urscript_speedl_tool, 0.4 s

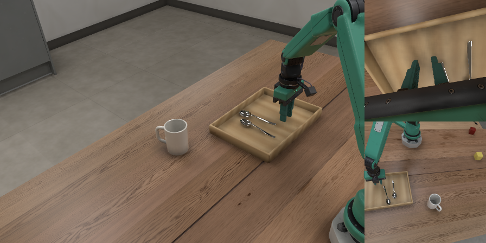R 294 714 989, 0 100 0, -69 0 -72, 26. Camera 749, -5 58 81, 100 8 0

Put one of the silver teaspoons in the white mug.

speedl(in_tool([-0.072, 0.072, 0.018, 0.00, 0.00, -0.32]), a=5)
rq_move(196)
